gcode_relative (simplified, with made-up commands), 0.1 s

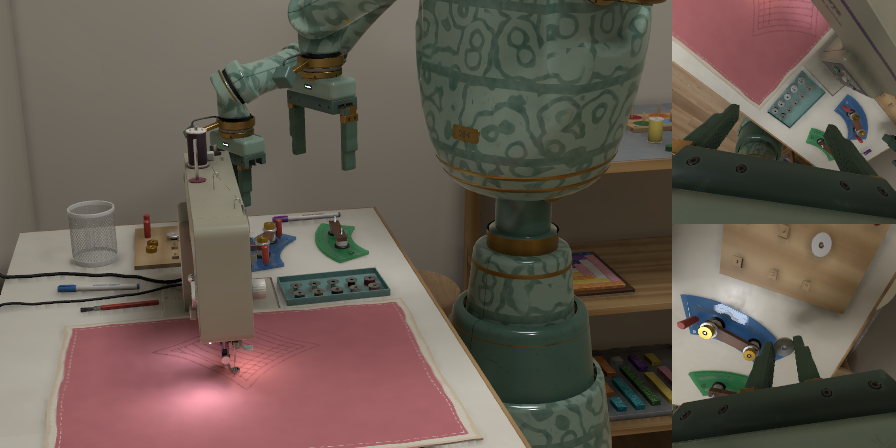R 335 -391 82, 0 -1 -100, 2 -100 1, 25. L 409 -43 251, 0 0 -100, 0 -100 0, 110. Base. Camera 1397 1222 696, -59 -74 -33, -78 63 -2

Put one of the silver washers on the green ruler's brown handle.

T1 G91 G1 X-19.5 Y14.7 Z-0.1 A0.0 B0.0 C0.0 S21.8
